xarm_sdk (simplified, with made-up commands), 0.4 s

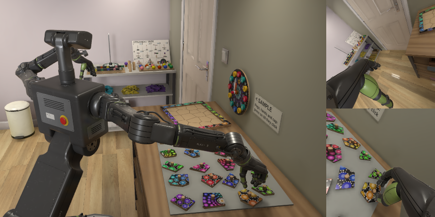R 101 -791 73, 0 0 -100, 76 -65 0, 22, tips 15 28 124, 23 65 125, 6 66 125, -10 40 66, -22 39 59. L 411 269 235, 0 0 -100, -100 0 0, 96, tips 15 12 123, 21 -106 124, 4 -106 125, -13 -107 122, -28 -104 102. Base. Camera -800 -935 748, 80 45 -40, 49 -87 0
right.set_servo_cartesian([101.3, -791.1, 73.3, -179.8, 0.1, 49.6])
right.set_gripper_position(199)
right.move_thumb(15.1, 27.9, 124.1)
right.move_index(23.4, 65.0, 125.0)
right.move_middle(6.0, 65.8, 125.0)
right.move_ring(-9.7, 40.1, 65.8)
right.move_little(-21.6, 39.2, 59.3)
left.set_servo_cartesian([410.9, 268.5, 235.1, 179.9, 0.0, -90.0])
left.set_gripper_position(850)
left.move_thumb(15.1, 12.0, 123.1)
left.move_index(21.1, -105.7, 124.2)
left.move_middle(4.0, -106.2, 125.3)
left.move_ring(-12.5, -106.9, 121.5)
left.move_little(-28.1, -104.4, 102.2)
base.move(0.0, 0.0, 0.0)

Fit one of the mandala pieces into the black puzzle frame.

right.set_servo_cartesian([100.7, -792.0, 68.1, -179.8, 0.0, 49.6])
right.set_gripper_position(226)
right.move_thumb(15.1, 26.6, 124.9)
right.move_index(23.7, 66.9, 125.3)
right.move_middle(6.0, 67.3, 125.8)
right.move_ring(-9.8, 40.1, 66.6)
right.move_little(-20.6, 39.4, 60.1)
left.set_servo_cartesian([411.0, 268.5, 235.1, 179.9, -0.1, -90.0])
base.move(0.1, 0.0, 0.0)
